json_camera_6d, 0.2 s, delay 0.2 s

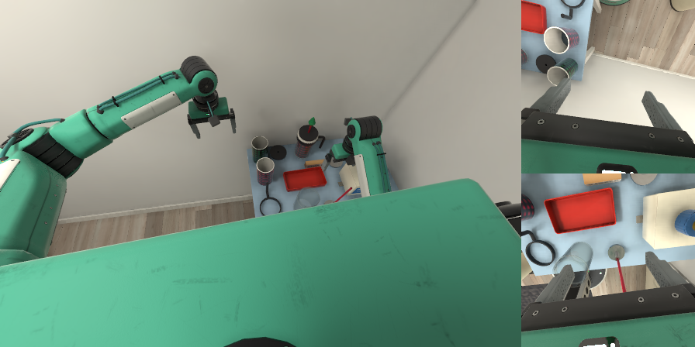R 301 -32 761, 0 46 89, 98 -17 9, 110. L -151 -142 672, 0 46 89, -98 17 -9, 110. Base. Camera 916, 0 -46 -89
{"right": {"position": [0.301, -0.032, 0.761], "rotation": [-0.190, -0.870, 0.454, 0.982, -0.168, 0.089], "gripper": 0.110}, "left": {"position": [-0.151, -0.142, 0.672], "rotation": [0.191, 0.869, -0.456, -0.982, 0.169, -0.090], "gripper": 0.110}, "base": [0.000, 0.000, 0.000]}

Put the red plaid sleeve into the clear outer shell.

{"right": {"position": [0.302, -0.030, 0.766], "rotation": [-0.190, -0.870, 0.454, 0.982, -0.168, 0.090], "gripper": 0.110}, "left": {"position": [-0.150, -0.140, 0.675], "rotation": [0.191, 0.869, -0.456, -0.982, 0.168, -0.090], "gripper": 0.110}, "base": [0.000, 0.000, 0.000]}
